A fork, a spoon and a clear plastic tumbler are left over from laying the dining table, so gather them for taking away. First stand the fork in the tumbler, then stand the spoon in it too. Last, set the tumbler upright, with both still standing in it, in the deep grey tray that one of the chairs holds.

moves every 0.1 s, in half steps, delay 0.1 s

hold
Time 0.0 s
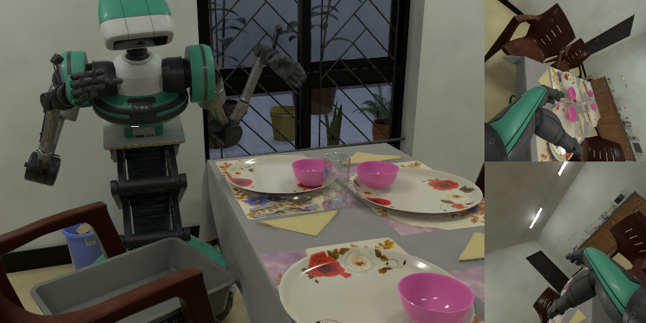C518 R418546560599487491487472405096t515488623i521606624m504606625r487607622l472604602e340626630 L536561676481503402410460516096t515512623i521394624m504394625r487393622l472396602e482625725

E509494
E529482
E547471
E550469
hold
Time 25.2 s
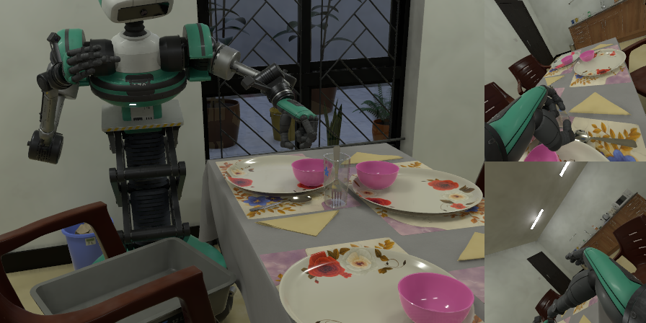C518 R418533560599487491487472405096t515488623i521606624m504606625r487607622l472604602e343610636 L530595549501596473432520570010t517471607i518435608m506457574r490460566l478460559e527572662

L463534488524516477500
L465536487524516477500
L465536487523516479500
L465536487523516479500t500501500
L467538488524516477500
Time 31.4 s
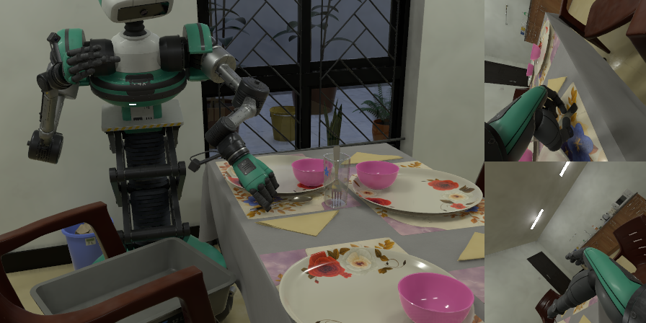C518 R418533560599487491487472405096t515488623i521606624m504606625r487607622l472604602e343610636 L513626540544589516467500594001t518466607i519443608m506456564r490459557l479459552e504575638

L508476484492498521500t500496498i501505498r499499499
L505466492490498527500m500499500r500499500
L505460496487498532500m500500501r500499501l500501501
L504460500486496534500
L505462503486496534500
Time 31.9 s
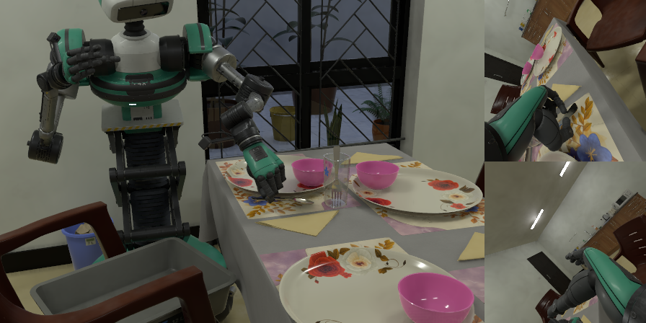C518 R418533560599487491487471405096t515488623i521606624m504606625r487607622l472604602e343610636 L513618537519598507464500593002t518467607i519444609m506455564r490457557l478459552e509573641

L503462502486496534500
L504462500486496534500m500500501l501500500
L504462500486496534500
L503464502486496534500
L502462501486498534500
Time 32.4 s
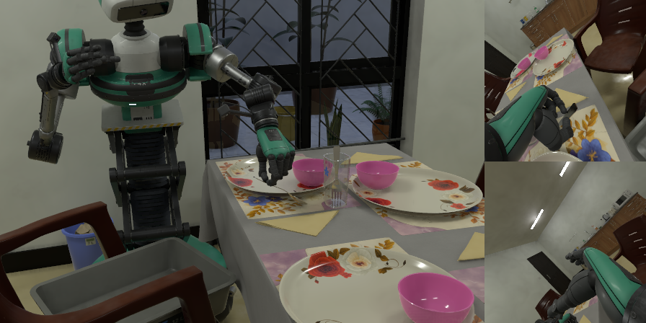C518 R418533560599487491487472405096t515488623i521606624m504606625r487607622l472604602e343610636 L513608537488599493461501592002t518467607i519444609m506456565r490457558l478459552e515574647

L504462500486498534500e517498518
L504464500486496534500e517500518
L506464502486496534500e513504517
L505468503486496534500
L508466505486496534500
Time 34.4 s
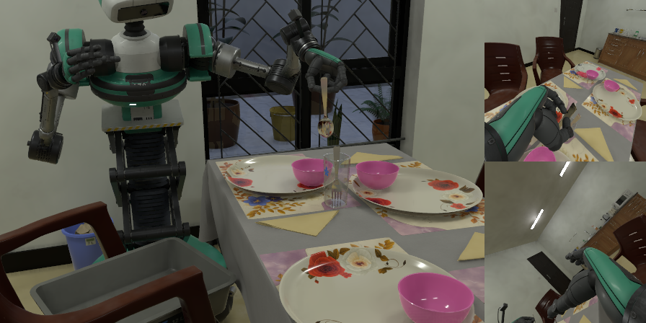C518 R418533561599487491487471405096t515488623i521606624m504606625r487607622l472604602e343610636 L552559557483575436403499526002t518466607i519444609m506455562r490457556l478458551e533565669

L520498510m500501502r500501501
L505500503500498500500l501501501
Lr500501501
Lm500500501
L499500497l500500501
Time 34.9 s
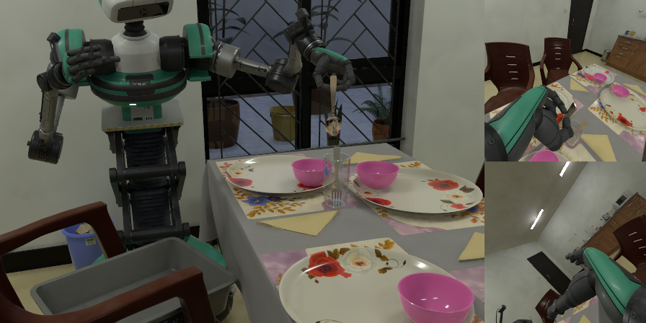C518 R418533560599487491487472405096t515488623i521606624m504606625r487607622l472604602e343610636 L555559559485575436402499522002t518466607i518444609m506456564r490458558l479459552e533565670

L499502490494500501500
L501502479489500502500
L505504470483500504500
L506506464480500506500
L506506461477500507500t501495497i501505497e492512490
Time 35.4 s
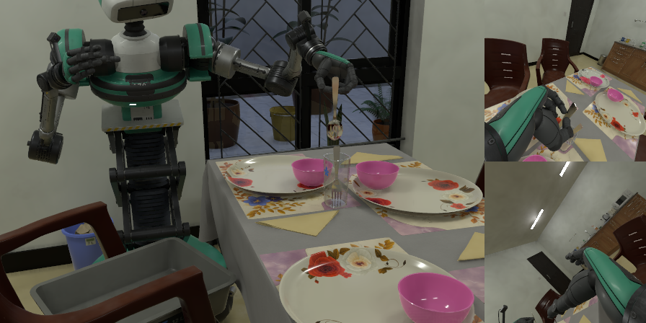C518 R418533560599487491487472405096t515488623i521606624m504606625r487607622l472604602e343610636 L556560552483567428403499522002t518466607i518444609m506456565r490458558l478459553e531568668

L505508463478500505500t501494497i501506497m500500499r500499499l500500499e491512492
L504518472482498505500t501493497e492516495
L503528481488498504500t500492496i501507496l500499499
L502534489t500494497i501506497m500499499r499500499l500499499
L501540498t500496498i501504498
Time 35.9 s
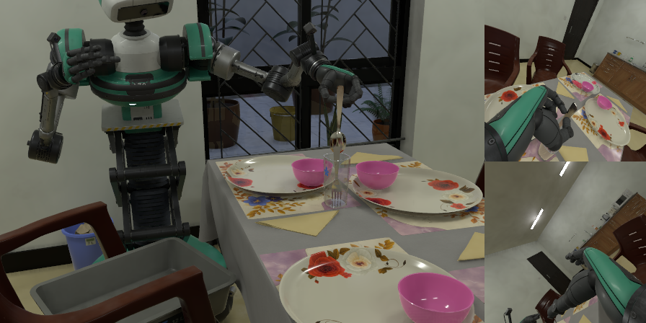C518 R418533560599487491487472405096t515488623i521606624m504606625r487607622l472604602e343610636 L557566544481556419402498522002t518466607i518444608m506455564r490457557l478458551e529572667

L500548500m500500501l501500500
L500556500r500500501l501501501
L500566500
R500500500 L500570500
L500568500e496518514
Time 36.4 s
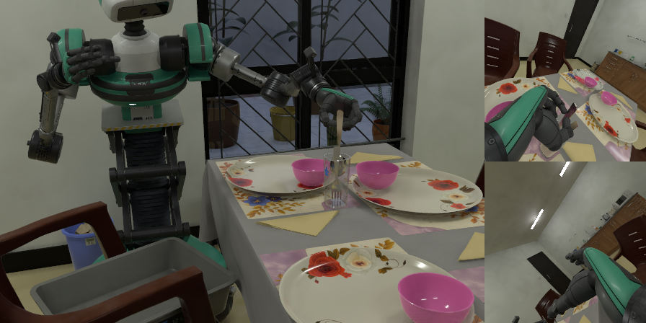C518 R418533560599487491487472405096t515488623i521606624m504606625r487607622l472604602e343610636 L557582544481556419402498522002t518466607i519444609m506455565r490457557l478459552e528578670

L499558502
L499542502
L500530500
L500520500
L500514500
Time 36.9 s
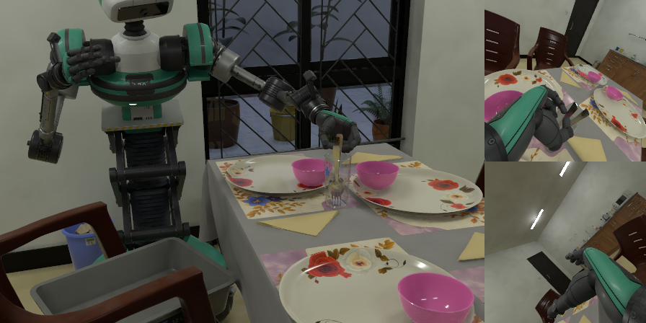C518 R418533560599487491487472405096t515488623i521606624m504606625r487607622l472604602e343610636 L557594544481556419402498522002t518466607i519444609m506455565r490457557l478459552e527581672

hold
hold
L499498502
hold
Lt500498499i500502499
Lt500501500i500499500
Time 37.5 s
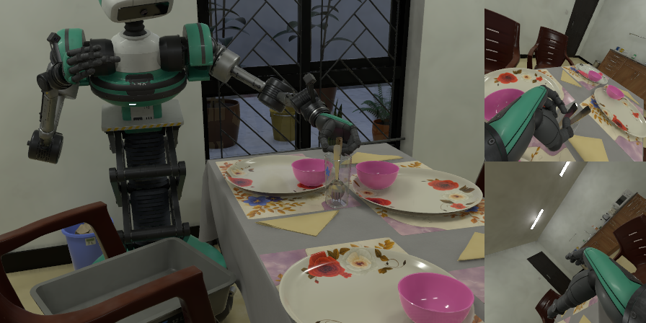C518 R418533560599487491487472405096t515488623i521606624m504606625r487607622l472604602e343610636 L557595544481556419402498522002t518466607i519444609m506455565r490457557l478459552e527581672

hold
Lt500502500i500498500
Lt500505501i499493500m500501503r500501502l500501502
Lt500502500m500501506r500501504
Li499496499m500500506r500500504l500501505
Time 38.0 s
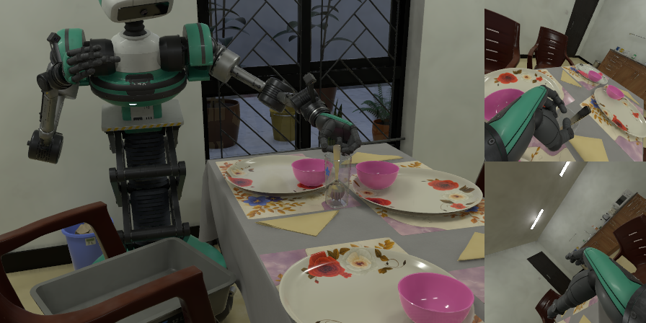C518 R418533560599487491487472405096t515488623i521606624m504606625r487607622l472604602e343610636 L557594544481556419402498522007t518470607i518439609m506456566r490458559l478460553e527581672

Lt500499499m500500506r500500504
L501494506r500500502l501501504
L501488513t500501500i500499500r500500502
L503478521i500498500m500500501r500500502
L505472529t500501500i500499500l500500501
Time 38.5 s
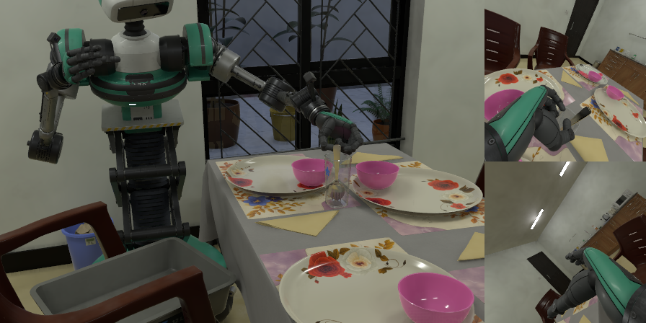C518 R418533560599487491487472405096t515488623i521606624m504606625r487607622l472604602e343610636 L557593546481556419402498522009t518470607i518436608m507457573r490458564l479461559e528580674

L501472532504494500500t500502500i500498500r500501501
L496476528513482499500t500501500i500499500r500501501
L491480525518474497500t499503500i499497500
L486482522520472498500t500501500i500499500r500501501
L485484524520470498500t499503500i499497500
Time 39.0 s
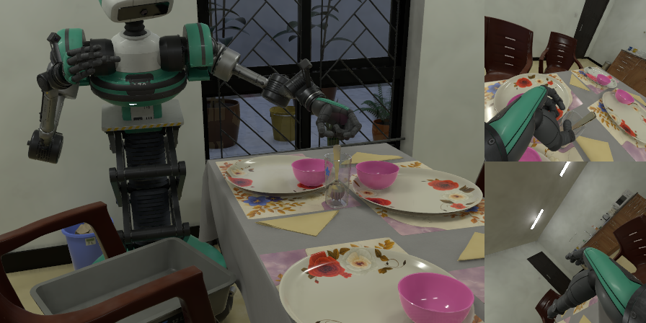C518 R418533560599487491487471405096t515488623i521606624m504606625r487607622l472604602e343610636 L557586554493563423400498508013t517473607i517433608m507457574r490459565l478461559e529578675

L485484524520468498500t500501500i500499500e493492467
L488486519518474497500t500503500i500497500
L491488513513480499500t500502500i500498500
L493494507507488500500
hold
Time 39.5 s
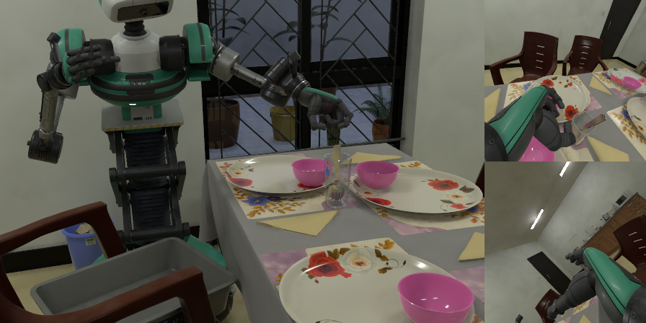C518 R418533560599487491487472405096t515488623i521606624m504606625r487607622l472604602e343610636 L554583560511574433401500484017t517476607i517430608m507457574r490460566l478461559e528577668

hold
hold
Lt500501502i500498503m500500502
Lt501508510i500489512m499498516
Lt501520517i502476517m498483538
Lt501529514i503470511m499451546
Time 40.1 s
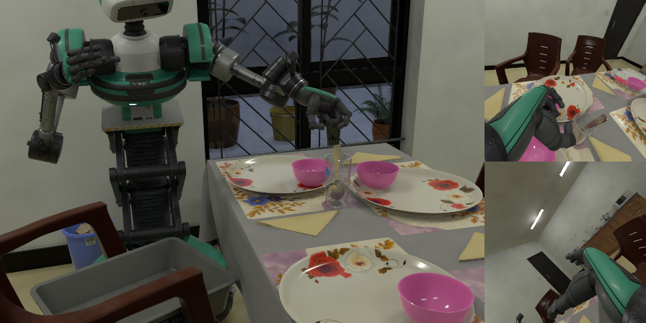C518 R418533560599487491487472405096t515488623i521606624m504606625r487607622l472604602e343610636 L554583560511574434401500483026t518481613i517422617m506456584r490460566l478461559e527577668

Lt500526506i505478503m501442532
Lt498515500i505490499m502460512
Lt497507499i504497500m501480501
Lm500492500
hold
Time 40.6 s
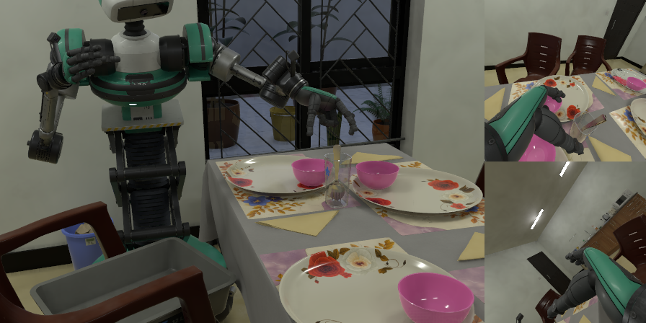C518 R418533560599487491487472405096t515488623i521606624m504606625r487607622l472604602e343610636 L554583560511574434401500483096t516511623i523394624m506397625r490460566l478461559e527577668

Lt500499500i500503501m500501500
L500506496t500497501i500504501
L502514489t500496501i500503501m500501500
L500524481t500494501i500506500m500505500
L502532475t500494500
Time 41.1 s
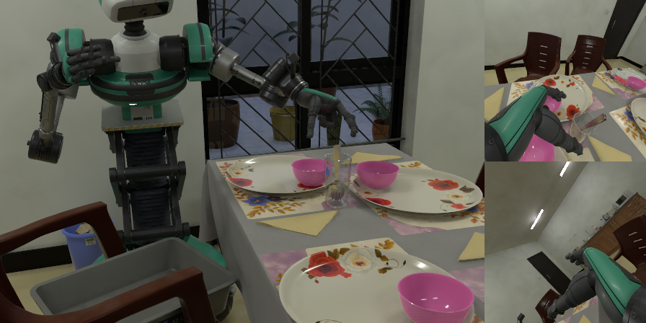C518 R418533560599487491487472405096t515488623i521606624m504606625r487607622l472604602e343610636 L554585558511574434401500483096t515508624i524398625m506396625r490460566l478461559e526578666

L502536471t500495500i500504500m500505500
L504534472t499496500i500504500m500505500
L503530476t499496500i500504500m500505500
L502526478t500496500i500504500m500505500
L502524478t500499500i501500500m500501500
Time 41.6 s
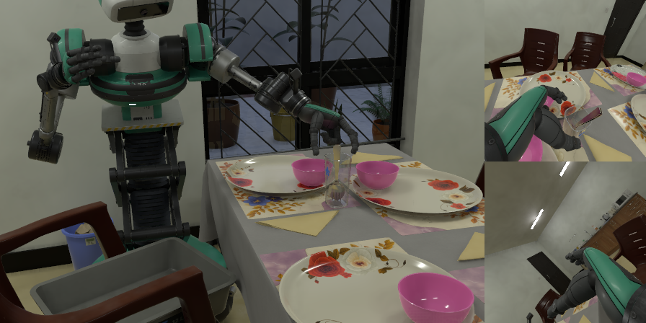C518 R418533560599487491487472405096t515488623i521606624m504606625r487607622l472604602e343610636 L555595551511574434401500484079t515500624i523407625m506405625r490460566l478461559e522580661

L504524479t500493500i500503500m500503500r500500499l501500499
L502520482t500499500i500502500r500499500l501500500
L501514487t500495500i500503500m500503500r500500499
L500508493t500502500i500499500r500500501l500500501
L501502498i500499500
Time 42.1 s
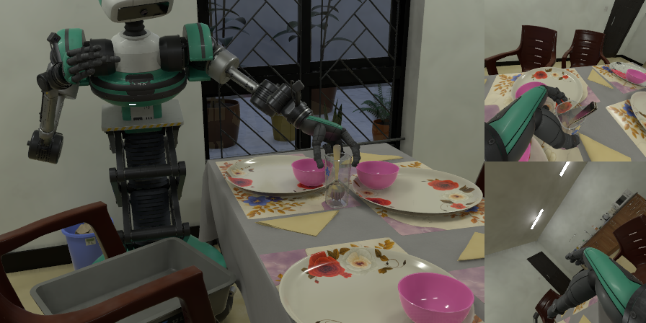C518 R418533560599487491487472405096t515488623i521606624m504606625r487607622l472604602e343610636 L556600546511574434401500484071t515495624i524409625m506408625r490460566l479461559e519581657

hold
Lt500499500i500501500m500501500
Lt500495500i500505500m500505500
hold
Lt500496500i500505500m500505500
Lt500496500i500505500m500505500
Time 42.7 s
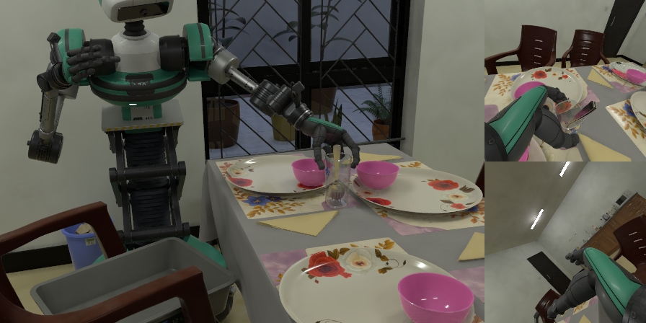C518 R418533560599487491487472405096t515488623i521606624m504606625r487607622l472604602e343610636 L556600546511574434401500484065t515493624i524413625m506413625r490460566l479461560e519581657

Lt500496500i500505500m500505500
Lt500496500i500505500m500505500
Lt500496500i500505500m500505500
Lt500501500i500505500m500505500
Li500499500m500505500
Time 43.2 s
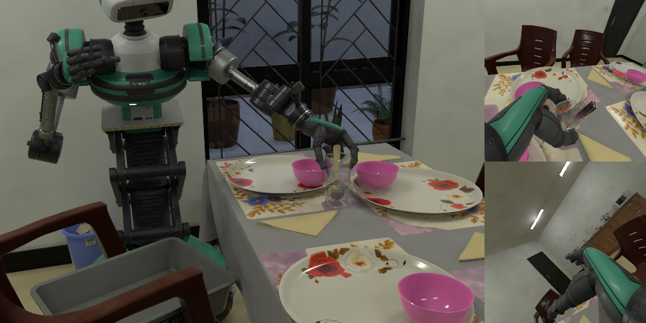C518 R418533560599487491487472405096t515488623i521606624m504606625r487607622l472604602e343610636 L556600546511574434401500483054t515489625i524419626m506420625r490460566l479461560e519581657

Lt500497500i500501500m500501500r500500499
Lt501488499i499503499m500502499r500500498l500500498
Lt501482498i499508499m500505498r500500497l501500497
Lt501481498i499509499m500508498r500500497
Lt501482498i499511499m500510498r500500497l501499497
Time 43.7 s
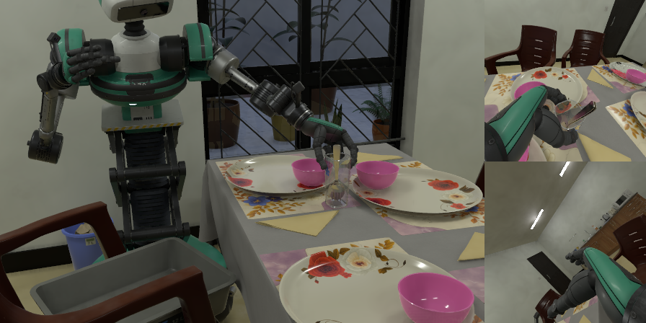C518 R418533560599487491487472405096t515488623i521606624m504606625r487607622l472604602e343610636 L556600546511574434401500483052t515488624i523420625m506421625r490460564l479461558e519581657

Lt501482498r500500497
Lr500500497l500500498
Lr500500497l500500498
hold
Lr500499497l500499498
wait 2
L500492500r500499498l500499499
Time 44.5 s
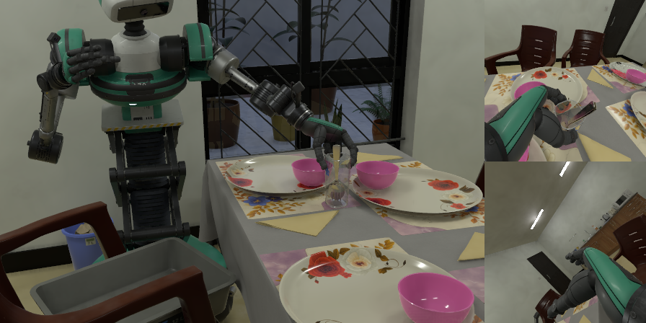C518 R418533560599487491487472405096t515488623i521606624m504606625r487607622l472604602e343610636 L556600546511574434401500483051t515488624i523421625m506422625r490459558l479460552e519581657

L499484502
L499470502
L501460503i500509499r499498499l500499499e508482495
L502456501e509480494
L500458500
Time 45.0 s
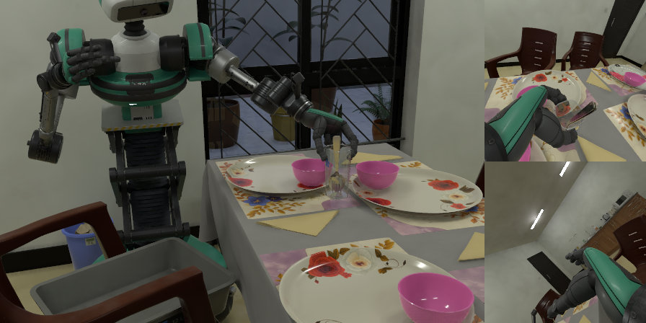C518 R418533560599487491487471405096t515488623i521606624m504606625r487607622l472604602e343610636 L556592546511574434401500483051t515488624i524421625m506422625r490457556l478458551e521578656

L498466499
L498470499
L499482502
hold
hold
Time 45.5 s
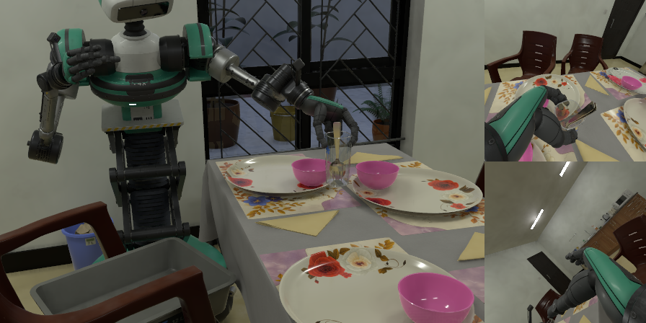C518 R418533560599487491487471405096t515488623i521606624m504606625r487607622l472604602e343610636 L556586546511574434401500483051t515488624i524421625m506422625r490457556l478458551e521576655

L478500498500502500500
L451498495500506500500
L424500492500508500500
L407500490500510500500e487512491
L398500489500512500500e484510488
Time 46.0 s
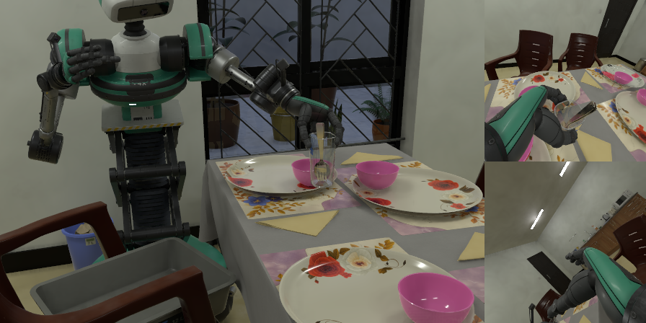C518 R418533560599487491487472405096t515488623i521606624m504606625r487607622l472604602e343610636 L541587544507574433401500489051t514488624i524421625m506422625r490457556l478458551e519579654

L398498489500512500500e480510483
L398498489500512500500e475512479
L396498488500512500500e473512476
L396500488500512500500e471510475
L397500487502512501500t503481498e468508472
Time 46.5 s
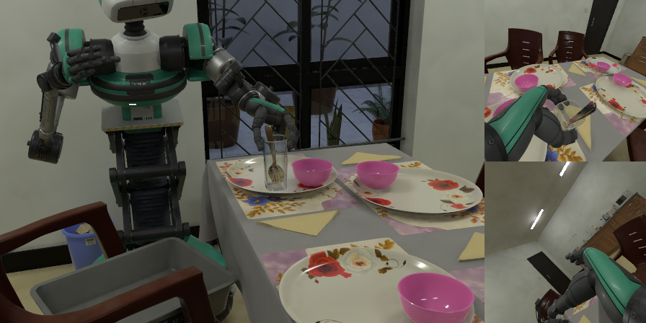C518 R418533560599487491487472405096t515488623i521606624m504606625r487607622l472604602e343610636 L512587541500574433400500500051t514488624i524421625m506422625r490457556l478458551e512582649

L399498488502512501500e465506473
L398500489500512500500e462506474
L395502490500514500500e461506475
L397506491500514500500e460508474
L400514493500512500500e459510479
